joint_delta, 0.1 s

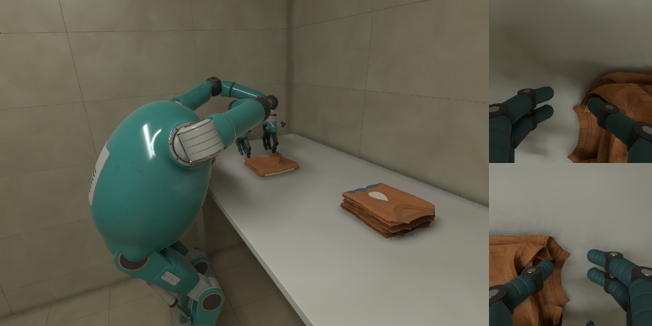R joints 131 -1 -84 62 93 -81 1, 425 250 47, 17 3 -99, 0 100 3, 37, tips 0 -28 145, 12 27 147, -12 27 146. L joints 127 69 -105 91 -74 74 -46, 566 249 47, 0 4 -100, -1 -100 -4, 37, tips 0 28 146, 12 -27 146, -12 -27 146. Torso joints 373. Base. Camera -102 -993 490, 36 87 -34, 91 -40 -5

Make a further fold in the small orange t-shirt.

R507497508491504492495501t500500500i500500500m500500500 L506506504500504510495499t500500500i500500500m500500500 B500500500
